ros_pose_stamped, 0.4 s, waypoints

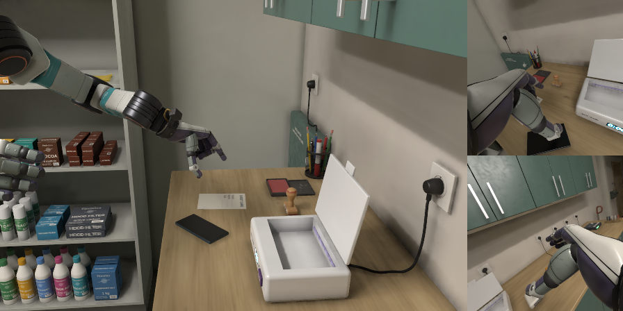R 463 37 401, 39 83 -39, 91 -30 27, 93, tips 15 -10 122, 21 103 119, 4 105 123, -13 105 119, -28 101 98. L 302 536 199, 46 11 -88, 7 -99 -9, 54, tips 15 2 122, 16 -99 120, 6 -37 87, -9 -31 78, -18 -32 70. Camera 971 -171 592, -60 72 -35, 76 64 0
right_pose: {position: {x: 0.4626, y: 0.0367, z: 0.4015}, orientation: {x: -0.629, y: -0.547, z: -0.504, w: 0.224}}
right_gripper: {position: 0.0931}
right_thumb: {thumb_x: 0.0148, thumb_y: -0.0097, thumb_z: 0.1220}
right_index: {index_x: 0.0213, index_y: 0.1034, index_z: 0.1191}
right_middle: {middle_x: 0.0039, middle_y: 0.1051, middle_z: 0.1229}
right_ring: {ring_x: -0.0126, ring_y: 0.1054, ring_z: 0.1195}
right_little: {little_x: -0.0284, little_y: 0.1015, little_z: 0.0984}
left_pose: {position: {x: 0.3023, y: 0.5357, z: 0.1991}, orientation: {x: -0.970, y: -0.021, z: -0.238, w: 0.053}}
left_gripper: {position: 0.0543}
left_thumb: {thumb_x: 0.0151, thumb_y: 0.0016, thumb_z: 0.1221}
left_index: {index_x: 0.0158, index_y: -0.0989, index_z: 0.1200}
left_middle: {middle_x: 0.0063, middle_y: -0.0366, middle_z: 0.0867}
left_ring: {ring_x: -0.0085, ring_y: -0.0313, ring_z: 0.0783}
left_little: {little_x: -0.0182, little_y: -0.0321, little_z: 0.0704}

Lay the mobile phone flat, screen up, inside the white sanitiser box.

right_pose: {position: {x: 0.4628, y: 0.0368, z: 0.4017}, orientation: {x: -0.629, y: -0.548, z: -0.504, w: 0.224}}
left_pose: {position: {x: 0.2654, y: 0.5219, z: 0.1081}, orientation: {x: -0.985, y: 0.022, z: -0.133, w: 0.107}}
left_gripper: {position: 0.0511}
left_thumb: {thumb_x: 0.0152, thumb_y: -0.0012, thumb_z: 0.1221}
left_index: {index_x: 0.0158, index_y: -0.0979, index_z: 0.1200}
left_middle: {middle_x: 0.0063, middle_y: -0.0356, middle_z: 0.0867}
left_ring: {ring_x: -0.0085, ring_y: -0.0313, ring_z: 0.0773}
left_little: {little_x: -0.0182, little_y: -0.0331, little_z: 0.0704}
